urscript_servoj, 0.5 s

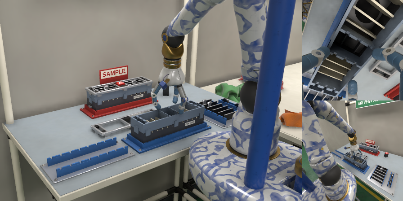R joints -93 14 -83 133 14 44 -1, 368 66 106, 6 -7 -100, 100 3 6, 76, tips 0 -50 147, 38 22 145, -38 22 147. Torso joints 525. Base. Camera -478 807 563, 74 -57 -37, -60 -80 2
servoj([-1.6148, 0.2495, -1.4485, 2.3142, 0.2405, 0.7634, -0.0225])
rq_move(119)
set_thumb([0.000, -0.050, 0.147])
set_index([0.038, 0.022, 0.145])
set_middle([-0.038, 0.022, 0.147])
set_torso([0.525])
set_base([0.000, 0.000, 0.0000])

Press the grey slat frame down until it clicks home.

servoj([-1.5032, 0.2940, -1.3392, 2.3246, 0.2923, 0.7342, -0.0643])
rq_move(128)
set_thumb([0.000, -0.045, 0.147])
set_index([0.036, 0.021, 0.146])
set_middle([-0.038, 0.021, 0.146])
set_torso([0.524])
set_base([0.000, 0.000, 0.0001])
